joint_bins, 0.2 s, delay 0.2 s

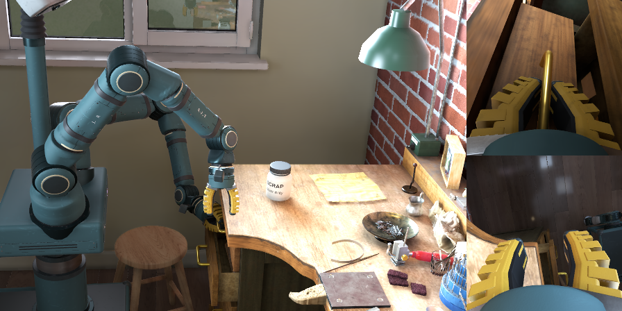R joints -8 28 -5 112 -48 56 -50, 502 -242 234, -2 -34 -94, -100 6 0, 43. L joints 35 77 22 107 -85 -47 82, 543 18 40, 50 -86 -8, -14 1 -99, 7. Torso joints 96. Camera 273 -1744 1075, 15 90 -41, 99 -15 5

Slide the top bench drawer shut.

128 128 128 128 128 128 128 122 128 128 128 128 128 128 128 73 128
